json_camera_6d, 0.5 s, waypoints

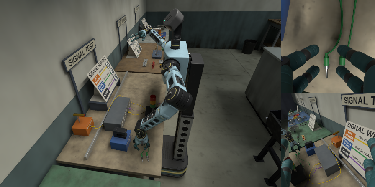R -36 -521 1448, -52 64 -57, -81 -13 58, 112, tips 19 -66 131, 19 66 131, -19 66 131, -19 -66 131. L 6 356 1036, 1 73 68, 99 -8 7, 25, tips 19 21 131, 19 -21 131, -19 -21 131, -19 21 131. Base. Camera 973, -3 -81 -59
{"right": {"position": [-0.036, -0.521, 1.448], "rotation": [-0.291, -0.759, -0.582, -0.805, -0.134, 0.577], "gripper": 0.112, "thumb": [0.019, -0.066, 0.131], "index": [0.019, 0.066, 0.131], "middle": [-0.019, 0.066, 0.131], "ring": [-0.019, -0.066, 0.131]}, "left": {"position": [0.006, 0.356, 1.036], "rotation": [-0.103, -0.677, 0.729, 0.995, -0.081, 0.065], "gripper": 0.025, "thumb": [0.019, 0.021, 0.131], "index": [0.019, -0.021, 0.131], "middle": [-0.019, -0.021, 0.131], "ring": [-0.019, 0.021, 0.131]}, "base": [0.000, 0.000, 0.000]}

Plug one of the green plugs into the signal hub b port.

{"right": {"position": [-0.036, -0.521, 1.448], "rotation": [-0.290, -0.760, -0.582, -0.806, -0.134, 0.577], "gripper": 0.112, "thumb": [0.019, -0.066, 0.131], "index": [0.019, 0.066, 0.131], "middle": [-0.019, 0.066, 0.131], "ring": [-0.019, -0.066, 0.131]}, "left": {"position": [0.004, 0.411, 1.062], "rotation": [-0.127, -0.686, 0.716, 0.992, -0.094, 0.086], "gripper": 0.026, "thumb": [0.019, 0.021, 0.131], "index": [0.019, -0.020, 0.131], "middle": [-0.019, -0.021, 0.131], "ring": [-0.019, 0.022, 0.131]}, "base": [0.000, 0.000, 0.000]}
